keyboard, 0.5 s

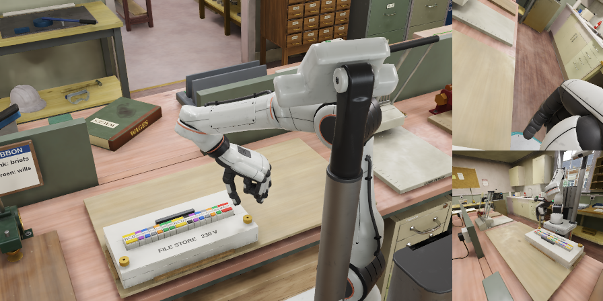R 40 839 1079, 0 100 1, 100 0 7, 25, tips 19 34 176, 21 98 178, 10 63 94, -15 59 84, -31 58 76. Base. Camera 1009, -1 53 85, 100 3 0

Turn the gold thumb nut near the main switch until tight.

> d13 r40 s28 z13 thumb 1 -2 0 index 0 3 0 middle 0 -1 8 ring 0 0 5 little 0 0 4
